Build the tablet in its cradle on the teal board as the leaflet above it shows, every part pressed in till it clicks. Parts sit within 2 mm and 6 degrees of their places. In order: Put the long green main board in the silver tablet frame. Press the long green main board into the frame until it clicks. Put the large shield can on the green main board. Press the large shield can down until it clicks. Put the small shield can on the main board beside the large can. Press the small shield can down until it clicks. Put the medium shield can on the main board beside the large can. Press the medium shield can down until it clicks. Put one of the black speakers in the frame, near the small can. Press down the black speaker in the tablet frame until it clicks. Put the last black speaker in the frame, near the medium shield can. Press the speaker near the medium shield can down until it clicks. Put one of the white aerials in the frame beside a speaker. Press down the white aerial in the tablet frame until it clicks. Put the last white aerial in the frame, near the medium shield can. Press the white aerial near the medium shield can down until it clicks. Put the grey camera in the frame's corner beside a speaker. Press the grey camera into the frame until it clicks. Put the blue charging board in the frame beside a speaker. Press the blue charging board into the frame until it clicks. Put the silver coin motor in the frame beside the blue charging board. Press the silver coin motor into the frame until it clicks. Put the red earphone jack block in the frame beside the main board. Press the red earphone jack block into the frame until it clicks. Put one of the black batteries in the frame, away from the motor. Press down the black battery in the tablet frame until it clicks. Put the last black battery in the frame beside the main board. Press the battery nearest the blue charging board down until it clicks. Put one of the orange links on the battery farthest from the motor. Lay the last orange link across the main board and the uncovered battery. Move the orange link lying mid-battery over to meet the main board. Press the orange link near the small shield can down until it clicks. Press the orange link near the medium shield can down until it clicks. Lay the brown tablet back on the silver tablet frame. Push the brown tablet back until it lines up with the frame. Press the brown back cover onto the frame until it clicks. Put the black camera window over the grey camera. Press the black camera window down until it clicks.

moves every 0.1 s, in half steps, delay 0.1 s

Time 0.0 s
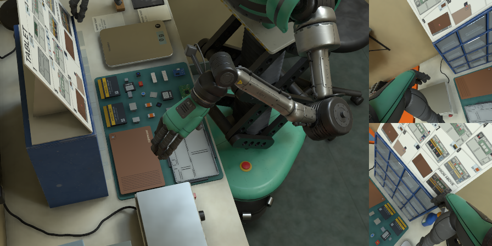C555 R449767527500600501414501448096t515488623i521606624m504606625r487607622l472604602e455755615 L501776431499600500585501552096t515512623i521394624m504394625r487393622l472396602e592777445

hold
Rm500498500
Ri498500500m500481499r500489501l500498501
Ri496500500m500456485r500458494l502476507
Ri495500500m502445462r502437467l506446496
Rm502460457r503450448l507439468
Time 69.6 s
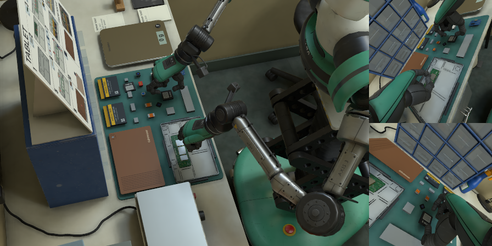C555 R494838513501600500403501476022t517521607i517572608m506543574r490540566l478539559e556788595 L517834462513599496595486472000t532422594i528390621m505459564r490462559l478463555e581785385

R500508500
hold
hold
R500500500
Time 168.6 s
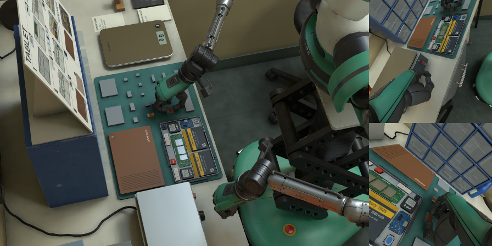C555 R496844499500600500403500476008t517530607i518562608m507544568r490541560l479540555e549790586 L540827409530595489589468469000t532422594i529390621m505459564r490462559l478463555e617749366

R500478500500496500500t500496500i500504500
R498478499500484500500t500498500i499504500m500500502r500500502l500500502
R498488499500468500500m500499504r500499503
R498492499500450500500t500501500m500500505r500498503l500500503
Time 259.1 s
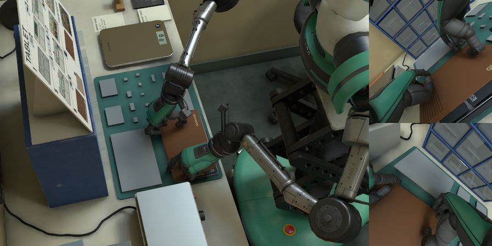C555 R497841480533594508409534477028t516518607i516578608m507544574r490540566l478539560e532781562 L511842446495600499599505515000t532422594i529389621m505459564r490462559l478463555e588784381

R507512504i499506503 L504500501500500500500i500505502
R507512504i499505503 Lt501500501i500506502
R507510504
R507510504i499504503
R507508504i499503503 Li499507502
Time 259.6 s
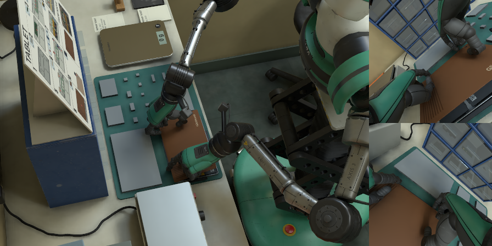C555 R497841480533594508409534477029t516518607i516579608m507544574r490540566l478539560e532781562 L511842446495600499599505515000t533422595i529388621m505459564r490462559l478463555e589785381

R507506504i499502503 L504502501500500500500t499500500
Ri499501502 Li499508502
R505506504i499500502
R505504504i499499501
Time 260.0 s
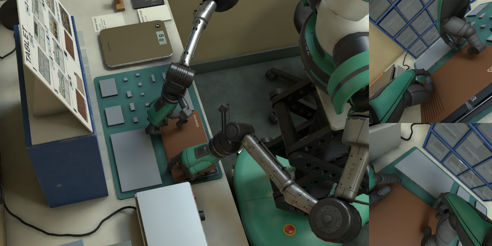C555 R497841480534594508409535477029t516518607i516580609m507544574r490540566l478539560e532781562 L511842446494600499599506515000t532422595i529389620m505459564r490462559l478463555e589785381

R505500504e496492499 Li499508503
R505496504i500498501 L503500503i499509503
hold
Ri500498499
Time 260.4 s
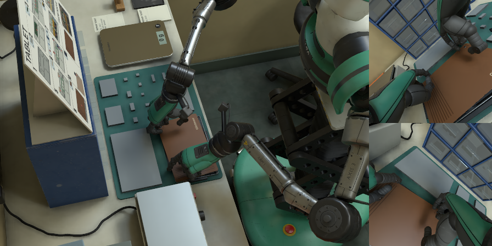C555 R498840480534593509409536477028t516518607i516578610m507544574r490540566l478539560e532780563 L511842446494600499599506515000t532422595i528392622m505459564r490462559l478463555e589785381

hold
Ri500499499
R503498503500496500500i500499499 Li500506502
R513490520499484504500
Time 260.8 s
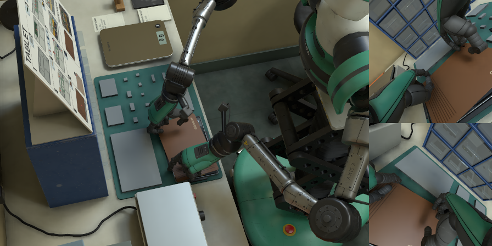C555 R498840481534593510410536475027t516518607i516576608m507544574r490540566l478539560e532780563 L511842446494600499599506515000t532422595i528392622m505459564r490462559l478463555e589785381

R525486538497472510500i500500499
R535490553495464511500 Li500505502
R539496561495464509500
R539500563496464507500 Li501504502
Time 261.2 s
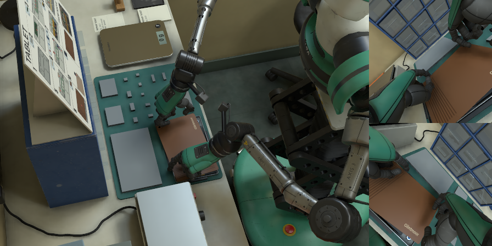C555 R505838493524596514417528452027t516518607i516576608m507544574r490540566l478539560e536778578 L511842446494600499599506515000t532422595i528391622m505459564r490462559l478463555e589785381

R538504558494464507500
R532510548493466509500
R522512535494470507500 Li500504501
R512518518497480503500 L502502501i500503501
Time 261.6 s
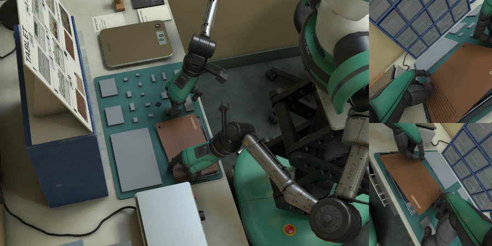C555 R510840501515598515428521434027t516518607i516576608m507544574r490540566l478539560e544776592 L512842446494600499599506515000t532422595i529391622m505459564r490462559l478463555e589785381

R505520505
R504512499 Li500504501
R509504496 Li500503501
R512500495 L502500501i500504501
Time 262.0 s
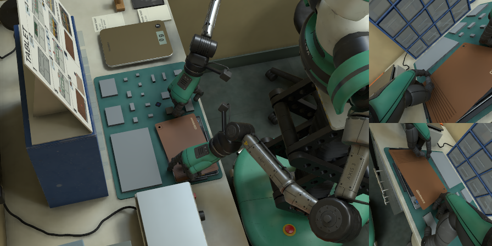C555 R512842502515598515430521431027t516518607i516576608m507544574r490540566l478539560e545777592 L512842446494600499599506515000t532422595i529391622m505459564r490462559l478463555e589785381

R512500495 Li500503501
R514500495
R512500495
R507502498
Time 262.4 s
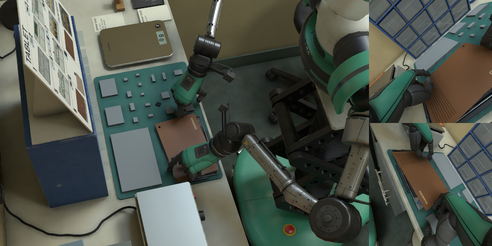C555 R514842501514598515430521432027t516518607i516576607m507544574r490540566l478539560e545777592 L512842446494600499599506515000t532422595i529390621m505459564r490462559l478463555e589785381

hold
hold
R505502505
R508504508
R506506508
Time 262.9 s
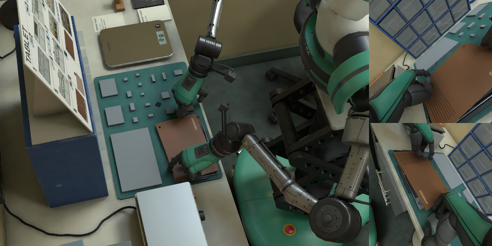C555 R515842501514598514430520431028t516518607i516577607m507544574r490540566l478539560e545777593 L512842446494600499599506515000t532422595i529390621m505459564r490462559l478463555e589785381

R503508505
R508508502e498496499 Li500504501
R513506499i500498501
R519506499
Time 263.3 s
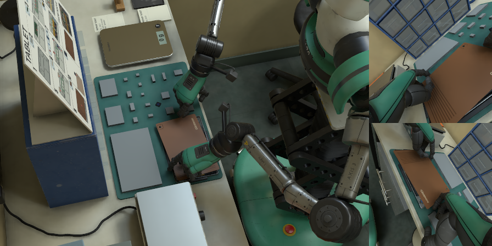C555 R516843501514598514430520431028t516518607i516578607m507544574r490540566l478539560e545777593 L512842446494600499599506515000t532422595i529391621m505459564r490462559l478463555e589784381

R521506500 Li500503501
hold
Li500503501
Li500503501
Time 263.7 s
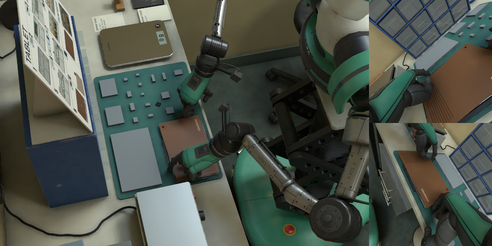C555 R518842501514598514430519431028t516518607i516577608m507544574r490540566l478539560e546777594 L512842446495600499599505515000t532422595i529390621m505459564r490462559l478463555e589784381

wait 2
R501498502i500498500 L498492499
R495488505 L498486499
R461470506500500500500 L500478500i500502501
R428456505498500501500i500501500 L510474501
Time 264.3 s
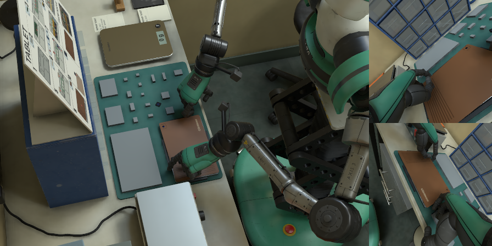C555 R515840502514598514430520431027t516518607i516575608m507544574r490540566l478539560e545775594 L512840446495600499599505515000t532422595i529393622m505459564r490462559l478463555e588784381

R418464504498500501500 L537476502501502496500i500499500e511482484
R429482503497500503500 L565482503501504490500i500498499e523476477
R456492502 L586486503501506490500e534474476
L598490506501506490500
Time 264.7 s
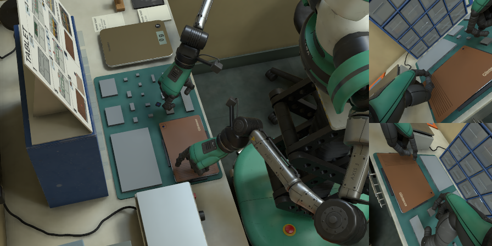C555 R501835502513598512430518431027t516518607i516576608m507544574r490540566l478539560e542773592 L521836447498600500599502513000t532422595i529391622m505459564r490462559l478463555e593779377

L602498505501506488500i500499500
L578502505501504490500
L536504504502502494500
L508502502
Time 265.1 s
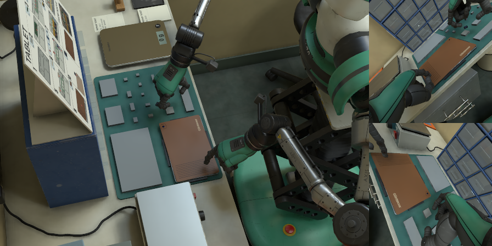C555 R500835503512598512430517431027t516518607i516576608m507544574r490540566l478539560e542773592 L539836448505600501599495510000t532422595i529390621m505459564r490462559l478463555e600776373

hold
hold
R493502502498486501500
R484504504495472505500 L497500503
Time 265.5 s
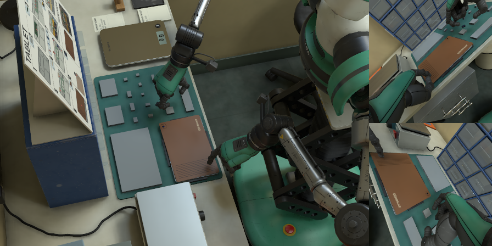C555 R500835503512599512431517430027t516518607i516576608m507544574r490540566l478539560e543773592 L539836448505600501599495509000t532422595i529390621m505459564r490462559l478463555e600776373

R478508504493466504500 L474496520499504502500
R478510506493464504500 L448492540499506504500
R476512506493466504500 L429494555498506506500
R475512508493466504500 L422500564500506506500
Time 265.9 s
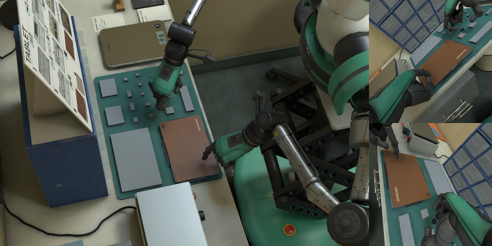C555 R495837504505599509452511413027t516518607i516576608m507544574r490540566l478539560e543772593 L530835455503600500600497506000t532422595i529390621m505459564r490462559l478463555e591783379

R478512506493466502500 L419504567500506506500e426536558
R478512506491466502500 L417504566500506506500
R478512506491466502500 L418508565500506508500
R477512508491464502500 L421512561500506508500
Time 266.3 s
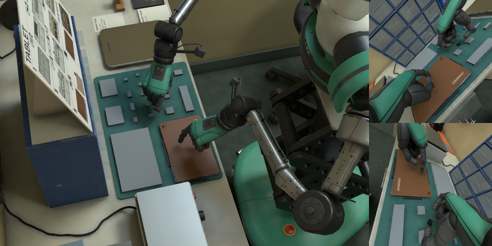C555 R490839505502600505472506404027t516518607i516576608m507544574r490540566l478539560e542773591 L514836468500600500600500502000t532422595i529390621m505459564r490462559l478463555e576790393

R482510505491464502500e490506485 L436516551500506506500
R487508503493468502500 L453516537500506506500
R493504502496480501500 L476510518
L493502504
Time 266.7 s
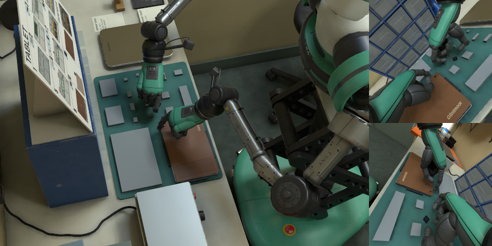C555 R486842506501600500496500400027t516518607i516576608m507544574r490540566l478539560e540775588 L502839478496600500600504498000t532422595i529390621m505459564r490462559l478463555e569793401

hold
hold
L500508500
L499516502
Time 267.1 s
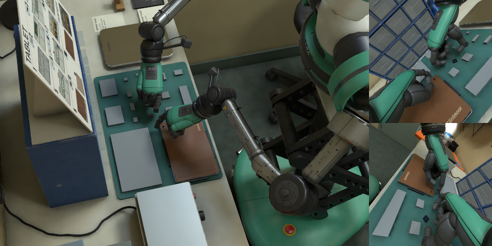C555 R486842506501600499497499400027t516518607i516576608m507544574r490540566l478539560e540775588 L501840478495600500600505498000t532422595i529390621m505459564r490462559l478463555e570793401

L500516500
L500512500
L504506501
L508502502
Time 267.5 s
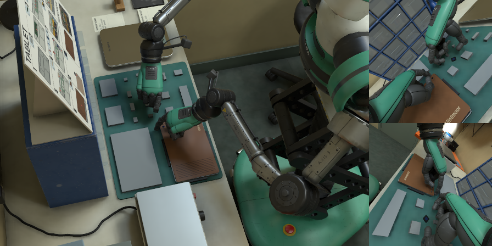C555 R486842506501600500497500400027t516518607i516576608m507544574r490540566l478539560e540775588 L501842478496600500600504498000t532422595i529390621m505459564r490462559l478463555e570794402

L508498502
L506498502
L504500501
Le499494496
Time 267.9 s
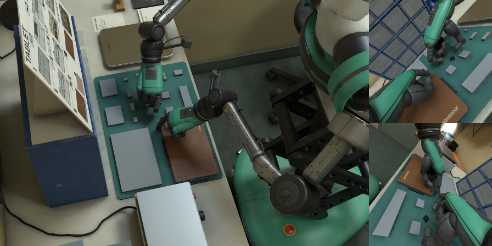C555 R486842506501600500497500400027t516518607i516576608m507544574r490540566l478539560e540775588 L503842478495600500600505498000t532422595i529390621m505459564r490462559l478463555e571794402

Li500501500
hold
hold
hold
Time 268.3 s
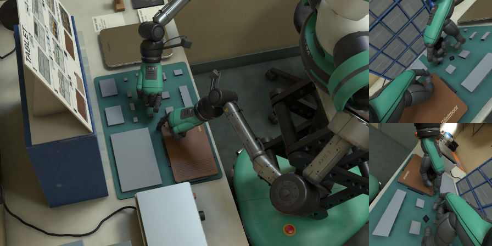C555 R486842506501600500497500400027t516518607i516576608m507544574r490540566l478539560e540775588 L503843478495600500600505498000t532422595i529389621m505459564r490462559l478463555e570793401

L498494499i500502501
L496488499
L498480499
L503476497500502500500i500499500
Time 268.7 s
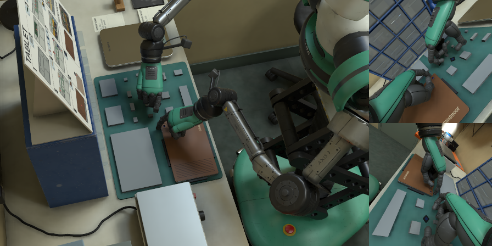C555 R486842506501600500497500400027t516518607i516576608m507544574r490540566l478539560e540775588 L502840478495600500600505498000t532422595i529391622m505459564r490462559l478463555e570793401

L520474481499508496500i500499500
L535476464500514492500
R501498498 L547480451499516487500
L555486445500518485500
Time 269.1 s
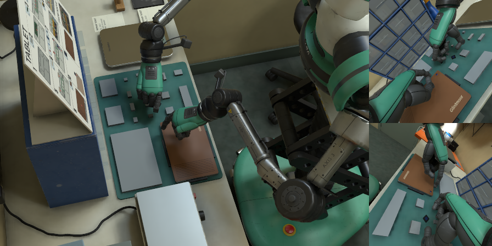C555 R486842506501600499497500400027t516518607i516576608m507544574r490540566l478539560e540775588 L511835470502600500599498488000t532422595i529390622m505459564r490462559l478463555e574789393

L557488443497518487500
L554490446497518487500e543456443
L544492454498518485500
L531492463497516487500
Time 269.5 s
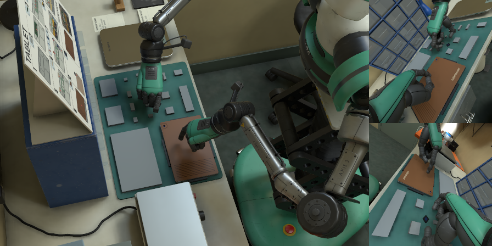C555 R486841506501600500497500400027t516518607i516576608m507544574r490540566l478539560e540775588 L520833460510600498597490477000t532422595i529390622m505459564r490462559l478463555e583780381

L516494480498510491500
L506498493
hold
L500500500
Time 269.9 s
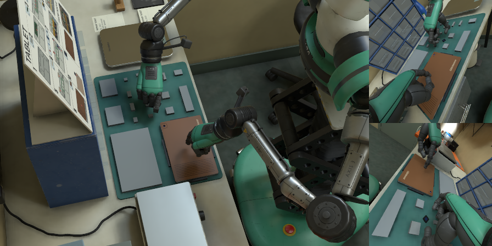C555 R486842506501600500497500400027t516518607i516576608m507544574r490540566l478539560e540775588 L523833457513599497595486472000t532422595i529390622m505459564r490462559l478463555e585778379

L500502500
L501514498
L500526500500502500500
L502526501
L502518501
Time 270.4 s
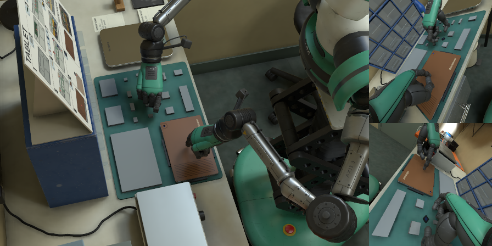C555 R486842506501600500497500400027t516518607i516576608m507544574r490540566l478539560e540775588 L523836457514599496595486472000t532422595i529390622m505459564r490462559l478463555e585780380

L500508500i500499499
hold
hold
Li500501500
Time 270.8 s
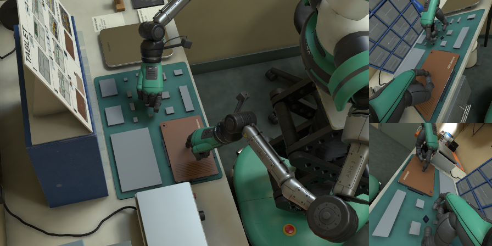C555 R486842506501600500497500400027t516518607i516576608m507544574r490540566l478539560e540775588 L523837457512599497595487471000t532422595i529390621m505459564r490462559l478463555e586780380

L501506498
L502514499
L502522499i500501501
L503530497i500502501
L503536497i501502501
